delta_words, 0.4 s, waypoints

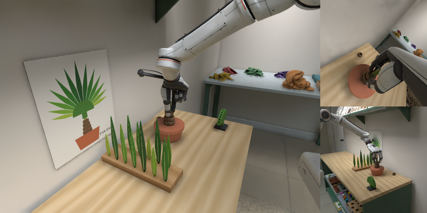R 41 373 794, -1 100 0, 24 0 97, 34, tips 20 37 176, 34 92 178, 9 92 178, -14 61 80, -31 60 72. Base. Camera 1315, 0 40 91, 100 1 0

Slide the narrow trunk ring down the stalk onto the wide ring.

R down 2 tipaway 0 close 15t502510499i499494499m500496498r500500500l501500500
